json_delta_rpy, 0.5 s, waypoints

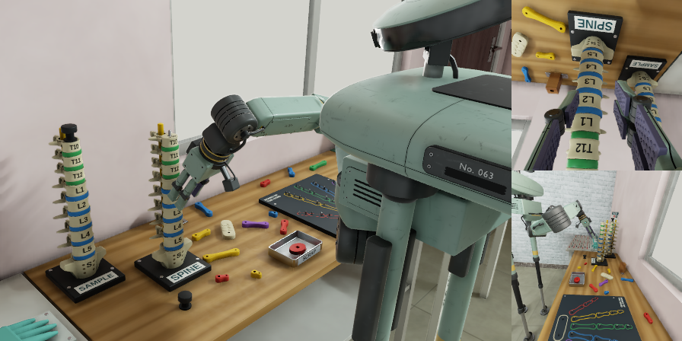R 614 126 239, 56 7 -82, -17 98 -3, 44. Base. Camera -213 674 720, 68 -62 -39, -66 -75 3

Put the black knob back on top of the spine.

{"arm": {"position": {"x": -45.1, "y": 39.5, "z": -96.5}, "rotation": {"roll": -5.2, "pitch": 24.6, "yaw": 19.6}}}
